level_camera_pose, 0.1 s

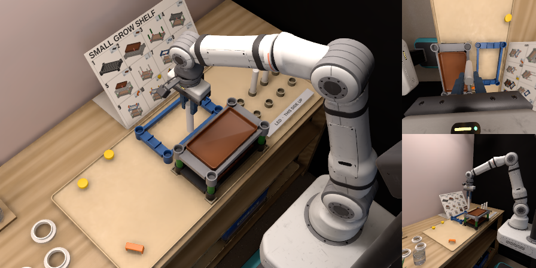R -28 999 752, 0 100 0, -77 0 64, 21. Base. Camera 1286, 0 83 55, 100 0 0
R493750438500600500423500564021 B500500500

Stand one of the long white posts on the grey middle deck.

R486753430500600500423500564009
